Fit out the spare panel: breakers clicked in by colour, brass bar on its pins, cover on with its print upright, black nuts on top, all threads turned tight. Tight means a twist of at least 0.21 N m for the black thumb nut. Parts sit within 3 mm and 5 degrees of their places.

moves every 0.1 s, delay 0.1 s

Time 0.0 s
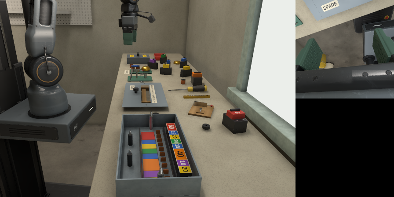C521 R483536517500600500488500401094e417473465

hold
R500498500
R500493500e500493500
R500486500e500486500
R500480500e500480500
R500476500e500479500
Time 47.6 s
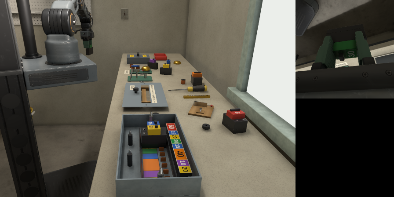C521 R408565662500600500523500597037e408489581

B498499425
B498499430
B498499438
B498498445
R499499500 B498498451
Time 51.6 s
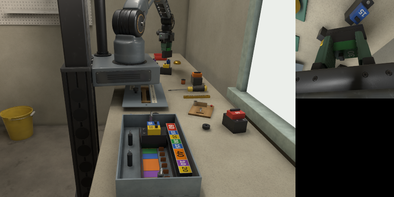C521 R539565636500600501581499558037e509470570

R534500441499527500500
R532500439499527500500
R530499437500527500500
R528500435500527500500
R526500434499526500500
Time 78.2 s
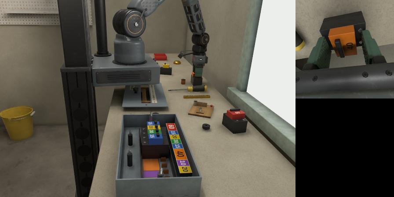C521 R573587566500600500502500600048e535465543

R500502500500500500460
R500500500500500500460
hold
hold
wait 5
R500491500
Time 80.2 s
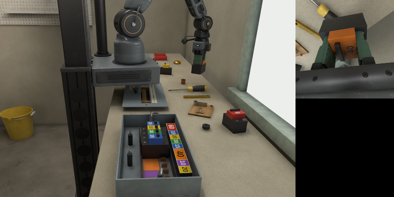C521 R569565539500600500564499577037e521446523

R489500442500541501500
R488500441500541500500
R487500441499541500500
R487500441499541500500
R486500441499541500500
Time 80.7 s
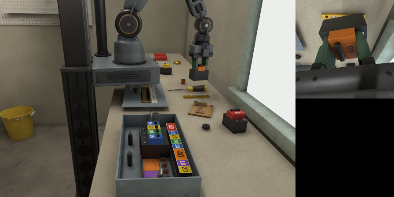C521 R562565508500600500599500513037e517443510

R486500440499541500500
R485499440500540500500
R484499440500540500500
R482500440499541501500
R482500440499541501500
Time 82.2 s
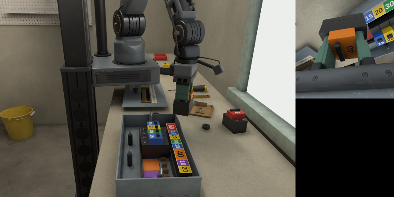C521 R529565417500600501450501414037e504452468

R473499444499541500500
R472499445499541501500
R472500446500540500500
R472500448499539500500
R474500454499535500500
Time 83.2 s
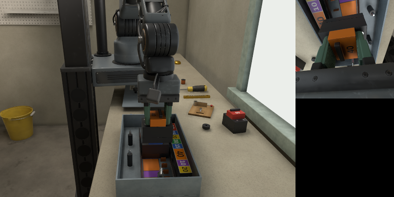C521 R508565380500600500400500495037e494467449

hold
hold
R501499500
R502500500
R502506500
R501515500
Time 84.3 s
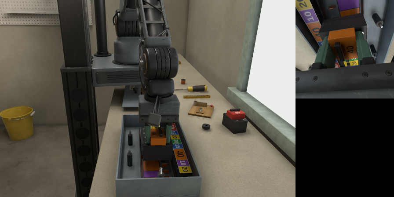C521 R508580380500600500400500495037e496476443

R500510502
R500510500
R500512499
R500513500
R500512500
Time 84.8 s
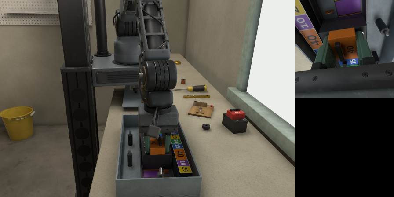C521 R508586380500600500400500495037e496479442

R500514499
hold
R501511499
R501507500
R501502500
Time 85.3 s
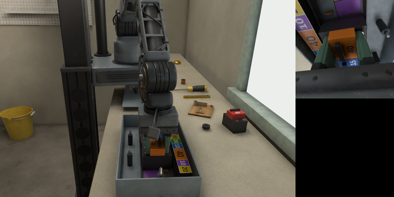C521 R508586380500600500400500495037e496479442

R500498500
R500497500
hold
hold
R500497500500500500513
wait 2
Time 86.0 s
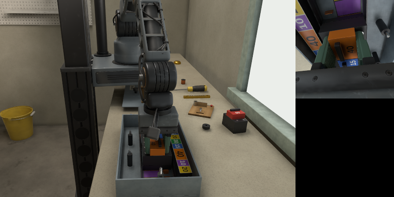C521 R508586380500600500400500495037e496478442

hold
hold
hold
hold
hold
R501489500500500500507
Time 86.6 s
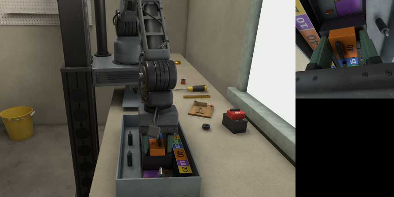C521 R508585380500600500400500495050e496478442

R503476502500498500500
R510469510500491500500
R519472520500483500500
R529482530500474500500
R535493538500468500500
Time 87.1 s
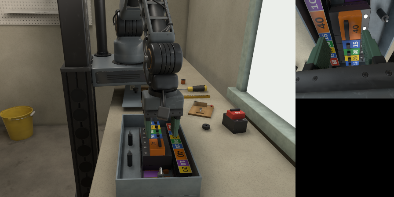C521 R514574386500600499402500478057e499467450

R537500544501466501500
R536501547501465501500
R535501549500465500500
R534500551500465499500
R533500553501465500500
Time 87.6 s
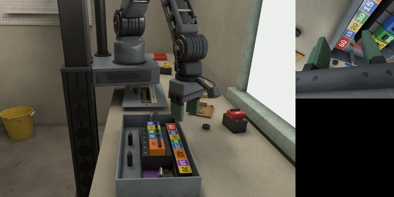C521 R533573410500600499434499425057e509458462

R532500555501465500500
R530500557501465500500
R528500559500465500500
R526500561500465500500
R524500562501465500500
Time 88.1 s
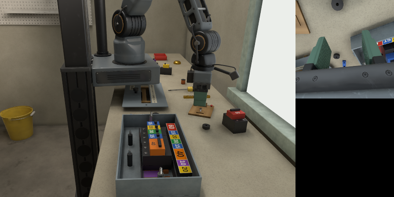C521 R549573439499600499493499400057e517452476

R522500564501465500500
R520501565501465499500
R518500567501465499500
R516500568501465500500
R514500569501465500500
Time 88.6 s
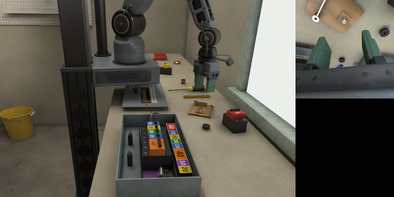C521 R560573473500600500554500416057e523449494

R511501570501465500500
R508500571501465500500
R506500571501465500500
R504500572501465500500
R501500572501465500500
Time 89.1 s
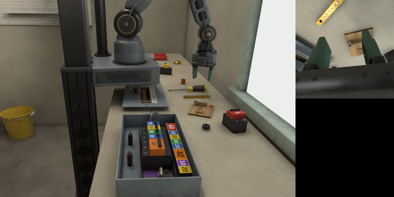C521 R565573510499600500594500466057e525448512

R498500572501465500500
R496500572501466500500
R493500572501466500500
R491500572501465500500
R488500571501465500500
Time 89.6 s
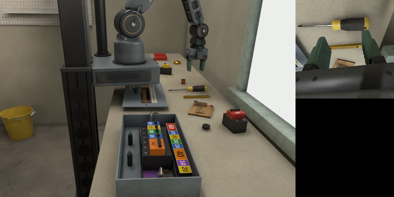C521 R563573547500600499596500528057e524450532

R486500570501465500500
R483499569501465500500
R480499568501465500500
R478500566501465500500
R476500565500465500500
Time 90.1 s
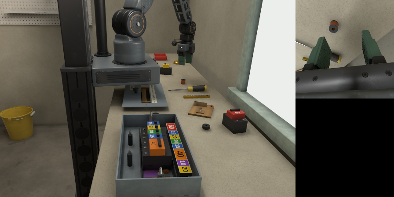C521 R555573583500600500559500581057e518455549

R474500564500465500500
R471500562501465501500
R469500560501465501500
R468499558501466500500
R466499556501466500500
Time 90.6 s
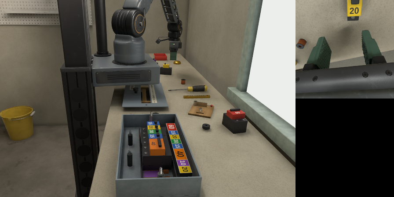C521 R540573615500600500499500600057e510463565

R465500554500465500500
R463500551500465500500
R462500549501465501500
R462502544501467501500
R465505538500470500500
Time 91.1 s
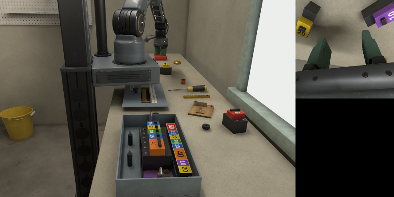C521 R521573643500600500439500579057e500475577

R474507526500478500500
R485506515501488500500
R495503506501495501500
hold
hold
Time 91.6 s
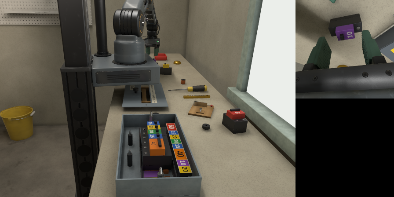C521 R511576653500600500419500559057e497482581

hold
R501505500
R501512500
R501523499
R500529499500500500460
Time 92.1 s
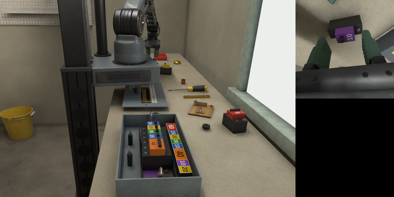C521 R512581653499600500420500559057e497485582

R500525499500500499460
R500516500500500499460
R500507500
R500502500500500500460
R500500500500500500460
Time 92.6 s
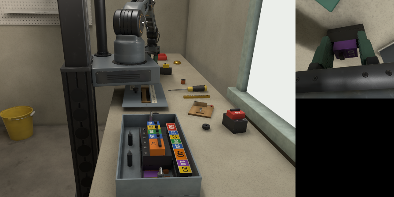C521 R512588652500600500420500559038e497490584

R500500499500500500462
hold
hold
hold
R500489500
R500475500
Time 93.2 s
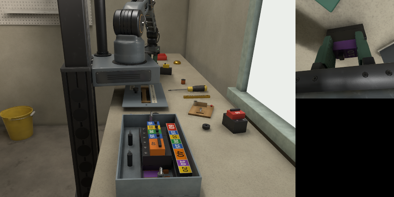C521 R512587652500600500420500559037e497489584

R501456499500501500500
R503446496500503500500
R513454487500511500500
R525472475500520500500
R536488464500529501500
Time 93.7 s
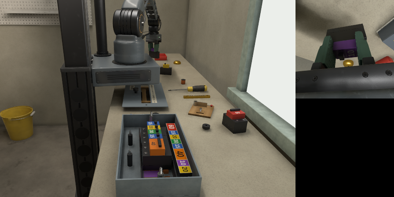C521 R515567649500600500427500568037e497476578

R540496456500534501500
R541499450500536500500
R541500447500536499500
R539500445499536500500
R538500443499537500500
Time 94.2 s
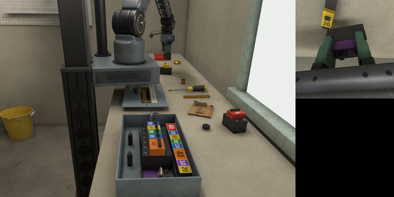C521 R538565621500600500487500599037e508460562

R536500440499537500500
R534500437500536499500
R532500435500536500500
R530499434499537500500
R528500432499537500500
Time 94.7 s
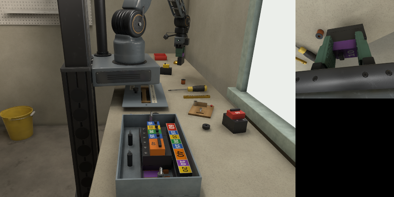C521 R554565588499600501552500586037e515452546

R526500430499536500500
R523500427499536500500
R520500426499536500500
R517500425499536499500
R515499425499537499500
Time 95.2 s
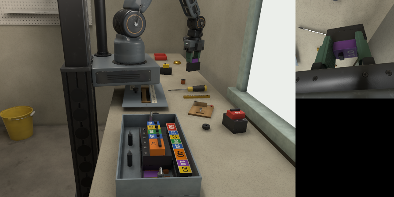C521 R565565549500600501593500536037e519447528

R513499423499537500500
R510500423499536500500
R507500422499536500500
R503500422499537500500
R500500421499537500500
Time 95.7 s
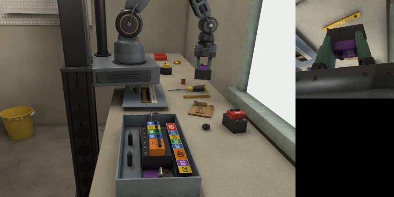C521 R569565509500600501595500469037e521445510

R498500421499536500500
R495499422499536500500
R492499422499536500500
R489499423499536500500
R486500423499537500500
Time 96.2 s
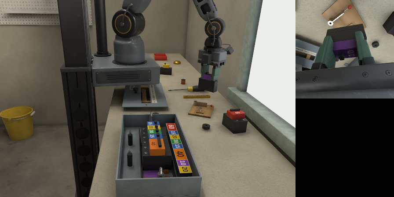C521 R564565469500600501556500417037e519447492

R483500424499537500500
R480500426499537501500
R477500427500536501500
R475499429500536500500
R473499430499537500500
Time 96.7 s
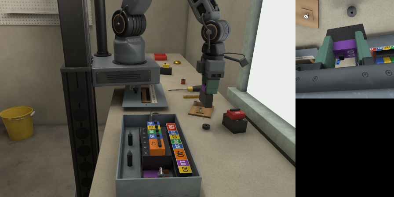C521 R553565431500600501492501400037e515452474

R470500432499537501500
R468500435499536501500
R466500437499536500500
R464499439499536500500
R462499441500537500500
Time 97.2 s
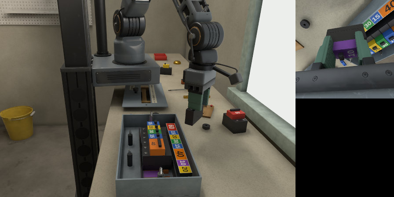C521 R535565398500600500432500427037e507461458

R461500444500537500500
R460500447499536500500
R459500451499535501500
R461499457499533501500
R472500470500524500500
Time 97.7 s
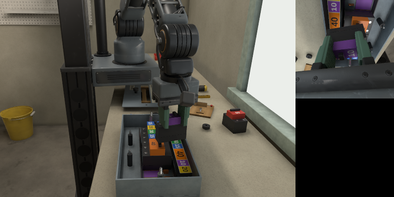C521 R513565372500600500402500483037e497474445

R484499482500514500500
R494499492499506500500
R498500498
hold
hold
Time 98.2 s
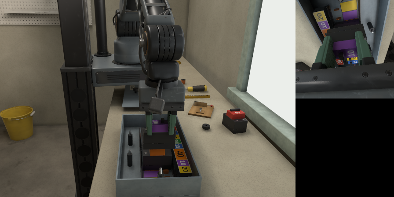C521 R509565368500600500400500496037e495477443

hold
R500499500
R500503500
R500510500
R500522500
R501534500
R501536501
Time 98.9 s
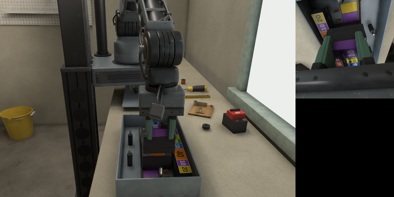C521 R509572368500600500400500496037e496482440

R500527502
R500516503
R500511502
R500510501
R500512500
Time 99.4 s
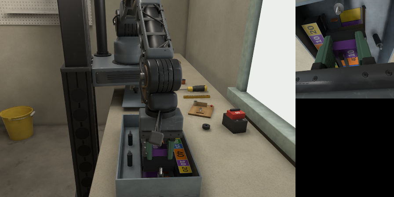C521 R509583369500600500400500495037e496487438

R500514500
R500514500
R501513500
R501514500
R501512500
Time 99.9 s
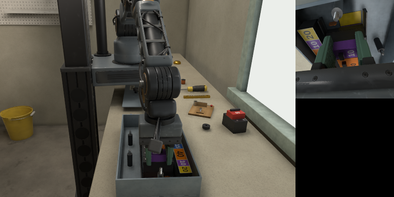C521 R509586369500600500400500495037e496489437

R501509500
R501504500
R501499500
R501497500
R501496500
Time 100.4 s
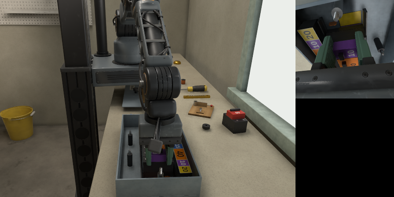C521 R509586369500600500400500495037e496488438

hold
hold
R501496500500500500514
hold
hold
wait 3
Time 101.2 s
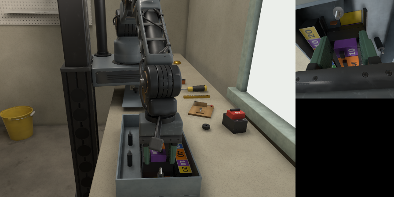C521 R509585369500600500400500495051e496488438

hold
hold
R500489501500500500507
R503477503500499500500
R511469511500495500500
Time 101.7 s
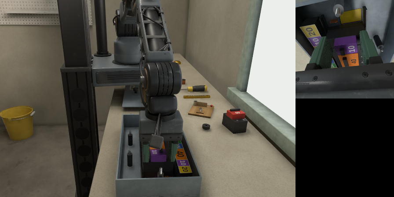C521 R510581369500600500400500495051e496484439

R521471521500491500500
R532482533500486500500
R539494543500482500500
R541500549501481500500
R540500552500481500500
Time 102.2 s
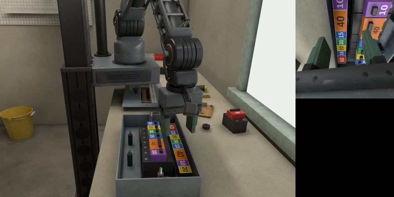C521 R526573387500600500405500470058e504470450

R538500554500480500500
R537500556500480500500
R535500558501480500500
R533500560501481500500
R530501561501481500500
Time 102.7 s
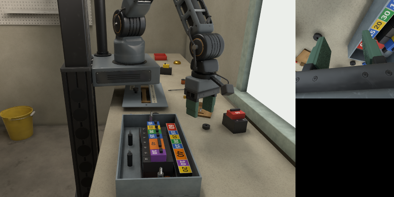C521 R545573416500600500422500438058e514459464

R528501562500481500500
R526500564500480500500
R524500566501480500500
R522500567501480500500
R520500567501481500500
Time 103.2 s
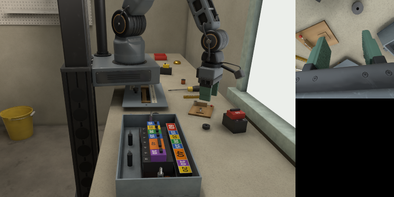C521 R559573450499600499449499414058e521453480

R517500568501481500500
R514500569501481499500
R512500570501480499500
R510501570500480500500
R507501570500481500500
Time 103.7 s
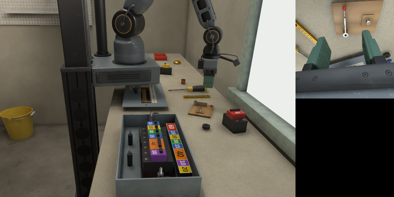C521 R566573486500600499482499402058e526449498

R505500571501481500500
R502500571501480500500
R500500570501480500500
R497500569501481500500
R495500569501481500500
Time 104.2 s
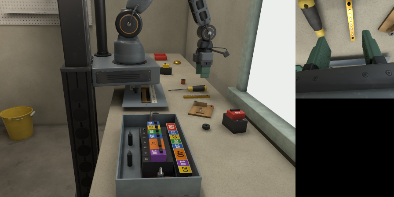C521 R567573523500600499517499401058e526449517

R492500568501480500500
R490500567501480500500
R488500566501481500500
R486500566501481500500
R484500564501480501500
